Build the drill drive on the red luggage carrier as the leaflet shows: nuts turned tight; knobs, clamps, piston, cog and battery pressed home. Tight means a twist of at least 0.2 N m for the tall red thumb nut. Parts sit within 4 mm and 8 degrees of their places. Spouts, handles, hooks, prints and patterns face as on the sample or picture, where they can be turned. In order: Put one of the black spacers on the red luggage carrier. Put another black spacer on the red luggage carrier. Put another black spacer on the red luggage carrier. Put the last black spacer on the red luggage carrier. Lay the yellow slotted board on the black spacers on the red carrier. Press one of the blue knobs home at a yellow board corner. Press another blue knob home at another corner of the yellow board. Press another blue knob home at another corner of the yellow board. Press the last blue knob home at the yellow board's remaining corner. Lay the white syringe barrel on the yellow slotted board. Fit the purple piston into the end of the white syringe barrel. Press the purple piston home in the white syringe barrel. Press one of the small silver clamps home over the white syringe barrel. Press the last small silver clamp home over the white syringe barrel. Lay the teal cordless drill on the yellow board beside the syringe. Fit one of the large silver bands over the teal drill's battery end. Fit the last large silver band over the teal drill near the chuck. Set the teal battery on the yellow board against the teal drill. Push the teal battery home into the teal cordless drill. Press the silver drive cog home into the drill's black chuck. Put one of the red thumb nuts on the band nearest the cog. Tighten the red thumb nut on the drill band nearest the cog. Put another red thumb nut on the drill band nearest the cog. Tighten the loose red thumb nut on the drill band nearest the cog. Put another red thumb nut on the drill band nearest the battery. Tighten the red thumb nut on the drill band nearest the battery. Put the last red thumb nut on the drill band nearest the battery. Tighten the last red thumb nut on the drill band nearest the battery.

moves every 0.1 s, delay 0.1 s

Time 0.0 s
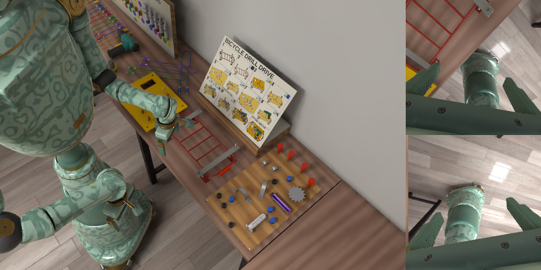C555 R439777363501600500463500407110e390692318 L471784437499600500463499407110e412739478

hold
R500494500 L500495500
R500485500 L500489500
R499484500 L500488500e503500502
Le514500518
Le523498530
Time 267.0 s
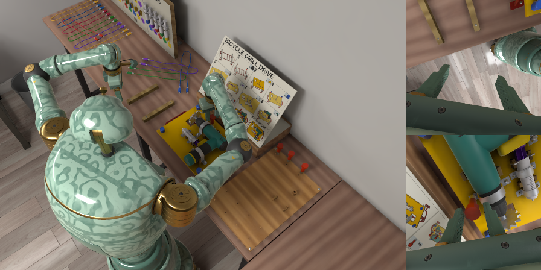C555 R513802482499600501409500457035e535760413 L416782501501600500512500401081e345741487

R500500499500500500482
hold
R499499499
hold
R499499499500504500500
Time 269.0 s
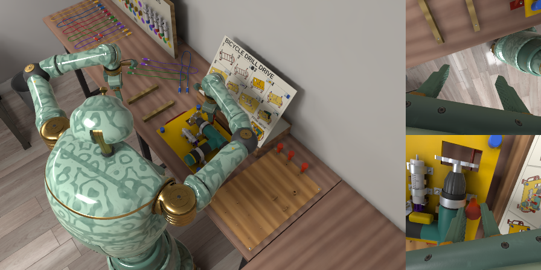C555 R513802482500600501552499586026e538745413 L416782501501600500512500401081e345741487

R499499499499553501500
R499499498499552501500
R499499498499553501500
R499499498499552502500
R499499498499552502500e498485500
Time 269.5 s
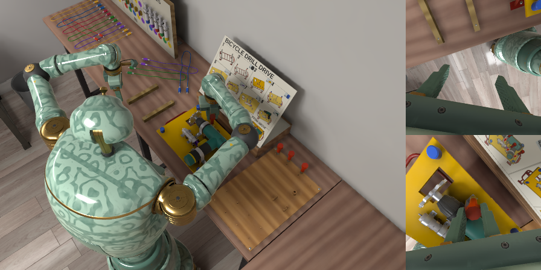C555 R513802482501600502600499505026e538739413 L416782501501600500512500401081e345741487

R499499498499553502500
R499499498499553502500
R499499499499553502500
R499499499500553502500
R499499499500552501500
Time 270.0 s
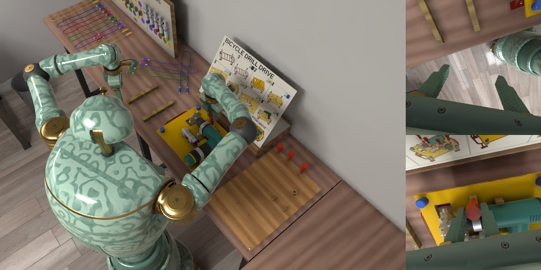C555 R513802482500600501559501419026e536732414 L416782501501600500512500401081e345741487

R499499499500552501500
R499499499500552501500
R499499499500549501500e493485502
R499499499500530501500
R499499499500512501500
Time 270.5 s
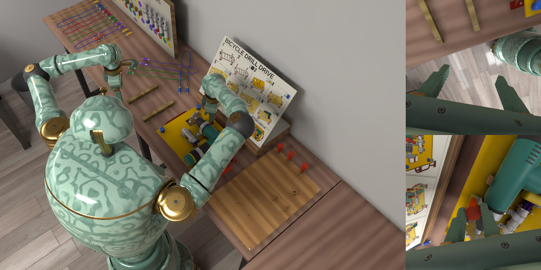C555 R513802482500600501478501403026e533725415 L416782501501600500512500401081e345741487

hold
hold
R499499499500499501510
R499499499500499501509
hold
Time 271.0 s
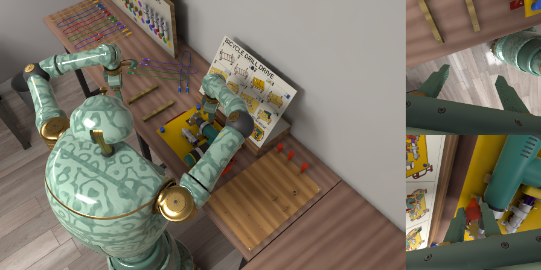C555 R513802482499600501468501405036e533724415 L416782501501600500512500401081e345741487

R500500499500500500500
R500500500500497500500
R500499500500478500500
R500499499501458499500
R500500499501449499500
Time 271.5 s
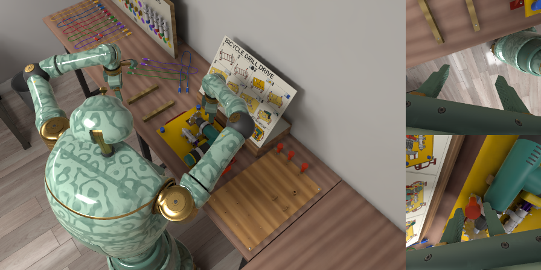C555 R513802482499600501490501401035e533725415 L416782501501600500512500401081e345741487

R500500499500448500500
R500500500500448500500
R500500500501448499500
R500499499501447499500e503509499
R500499499501447499500
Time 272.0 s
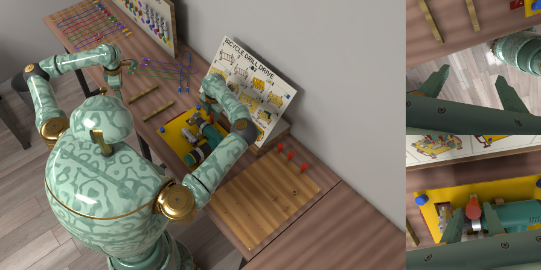C555 R513802482499600501577501436035e537733414 L416782501501600500512500401081e345741487

R500500500500448500500
R500500500500448500500
R500500500501447499500
R500500499501448499500
R500500499500447499500
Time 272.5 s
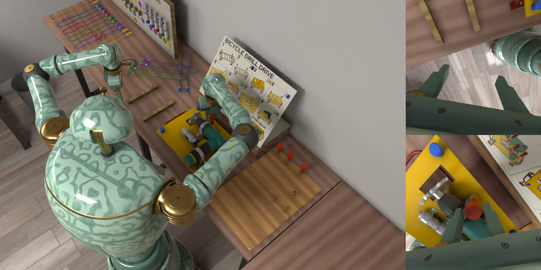C555 R513802482499600501596500528035e538739413 L416782501501600500512500401081e345741487

R499499500500448500500
R499499500501448500500
R500500499501447499500
R500500499501448499500
R499500500501447499500
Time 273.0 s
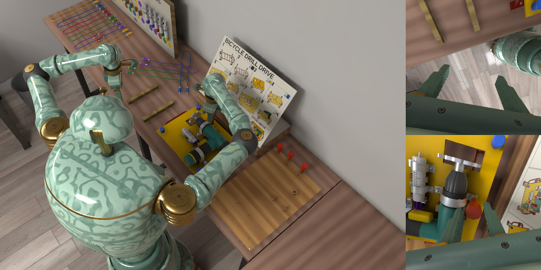C555 R513802482499600501530499595035e538746413 L416782501501600500512500401081e345741487

R499500500500448499500
R500500499500447499500
R500499499501447500500
R500499499501448500500
R500500500501447499500
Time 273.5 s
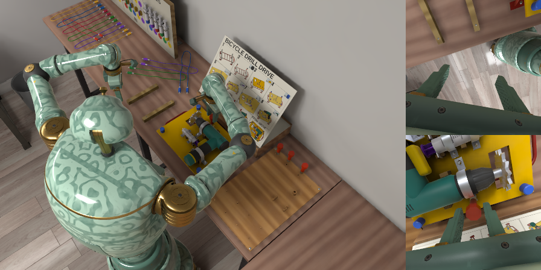C555 R513802482499600501437499578035e537753413 L416782501501600500512500401081e345741487

R500500500501451499500
R500500499500470500500
R500499499500489500500
hold
R500500500500500500482
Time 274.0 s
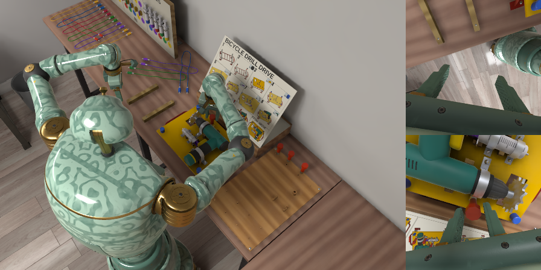C555 R513802482499600501405499532035e536756413 L416782501501600500512500401081e345741487

hold
hold
hold
R500500500500504500500
R500500500500523500500
R500500500500544500500
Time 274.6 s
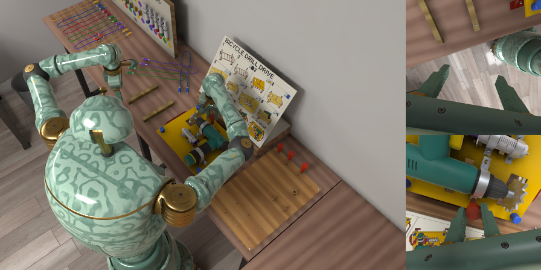C555 R513802482499600501406499534026e536756413 L416782500501600500512500401081e345741487

R500500500499554501500
R500500500499555501500
R500500499499556501500
R500500499499556501500
R500500499499555501500
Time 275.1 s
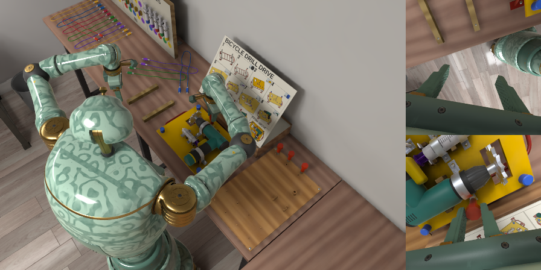C555 R513802482499600501471499596026e538751413 L416782501501600500512500401081e345741487

R500500499499555501500e501484501
R500500499499555501500
R500500498499554501500
R500500498499555501500
R500500498498555501500
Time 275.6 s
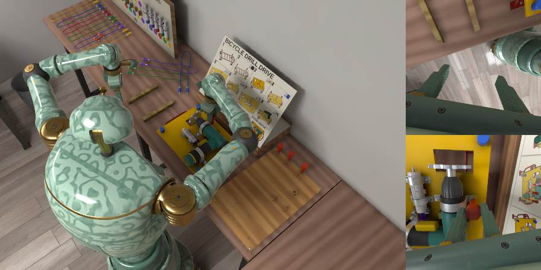C555 R513802482500600502567499574026e538743413 L416782501501600500512500401081e345741487

R500500498498555502500
R499500498499555502500
R499500498499555502500
R499500498499555502500
R499500498499555502500
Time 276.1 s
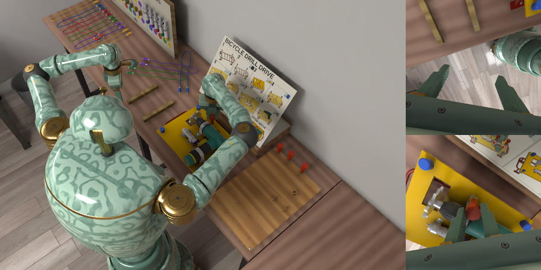C555 R513802483500600502598500480026e537737414 L416782501501600500512500401081e345741487

R499500498499554502500
R499500498499547502500e496486501
R498499498500539502500
R498499498500529501500
R498499498500520501500
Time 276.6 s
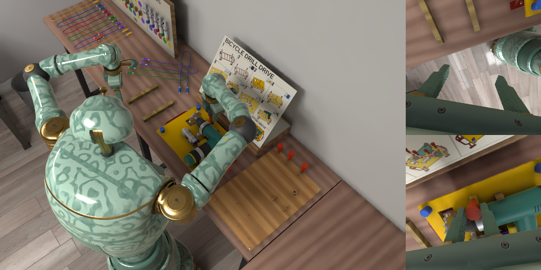C555 R513802482500600501545501411026e535730415 L416782501501600500512500401081e345741487

R498499498500511501500
hold
hold
R499499498500500501510
R499499497
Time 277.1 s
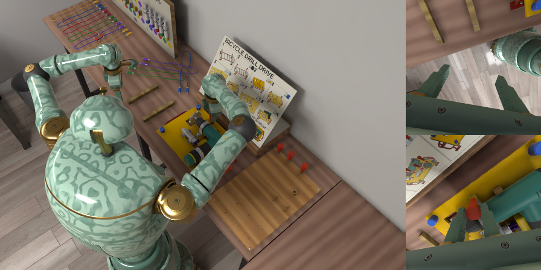C555 R513802482500600501528501404026e535729415 L416782501501600500512500401081e345741487

hold
R500499499
R500500500500500500500
hold
hold
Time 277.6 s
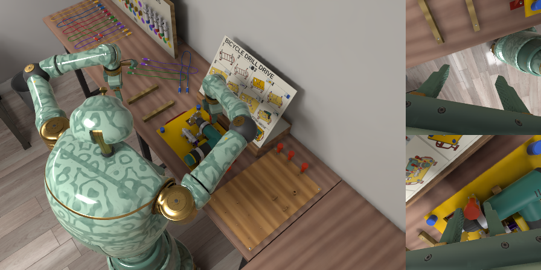C555 R513802482499600501527501404036e536729414 L416782500501600500512500401081e345741487

hold
R501493498
R504487496500499500500
R511485491500494500500
R518487485500487500500
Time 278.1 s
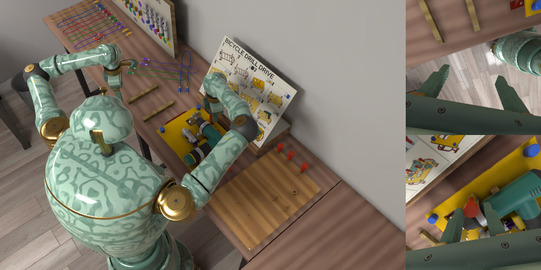C555 R514800481499600501528501404036e536727413 L416782501501600500512500401081e345741487

R524490481500483500500
R525494480500482500500
R526497480500481499500
R526498480499480499500
R526498479499480500500
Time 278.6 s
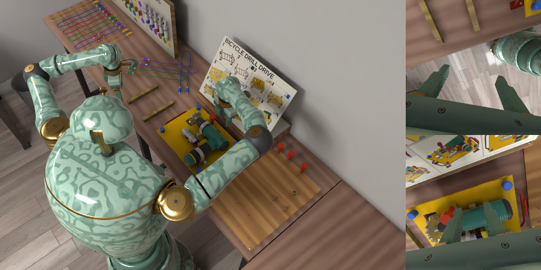C555 R528795471500600501558501419036e546727402 L416782501501600500512500401081e345741487

R526498479500481500500
R527498481500481500500
R528499482500481499500
R528499484500481499500
R529498485499481500500
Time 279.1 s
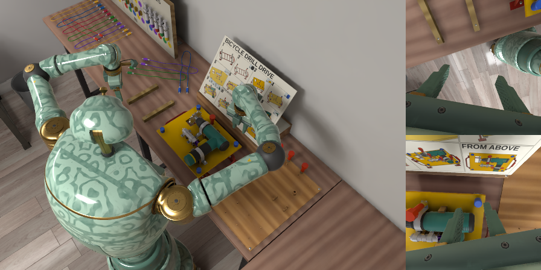C555 R542794461500600501583501445036e555730390 L416782501501600500512500401081e345741487

R530498486499481500500
R531499488500480500500
R531499490500481499500
R531498491500481499500
R532498492500480500500
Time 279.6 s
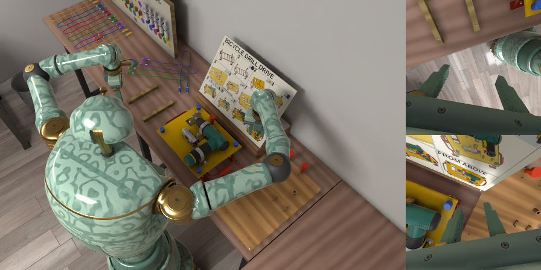C555 R559794454500600500598500478036e559734382 L416782500501600500512500401081e345741487

R533499493500481500500
R532499494500481499500
R532498494500481499500
R532498494500481499500
R532499493500480499500
